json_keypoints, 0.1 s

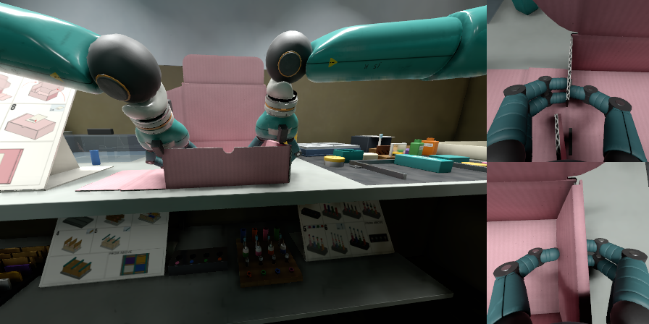R 594 -70 22, 52 1 -85, 12 -99 6, 22, tips 0 -20 128, 12 20 130, -12 19 129. L 575 159 28, 76 8 -65, 10 -99 0, 0, tips 0 8 129, 12 -7 130, -12 -7 130. Base. Head 0 12. Camera 182 0 112, 98 0 -20, 0 -100 0
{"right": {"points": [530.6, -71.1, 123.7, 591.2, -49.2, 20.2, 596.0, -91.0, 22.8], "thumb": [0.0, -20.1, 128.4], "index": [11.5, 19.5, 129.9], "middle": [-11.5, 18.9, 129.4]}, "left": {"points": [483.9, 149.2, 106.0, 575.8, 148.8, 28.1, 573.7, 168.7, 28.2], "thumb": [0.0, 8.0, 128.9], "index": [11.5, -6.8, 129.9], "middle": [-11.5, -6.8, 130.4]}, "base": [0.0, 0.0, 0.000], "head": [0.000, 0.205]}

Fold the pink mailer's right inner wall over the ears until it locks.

{"right": {"points": [531.0, -69.1, 122.6, 594.1, -62.6, 20.3, 596.5, -82.6, 22.4], "thumb": [0.0, -7.9, 122.4], "index": [11.5, 7.2, 123.9], "middle": [-11.5, 8.5, 124.9]}, "left": {"points": [485.1, 150.2, 98.5, 577.2, 151.2, 21.0, 575.0, 171.0, 21.2], "thumb": [0.0, -4.9, 120.0], "index": [11.5, 3.2, 125.6], "middle": [-11.5, 6.3, 120.4]}, "base": [0.1, -0.3, 0.000], "head": [0.003, 0.205]}
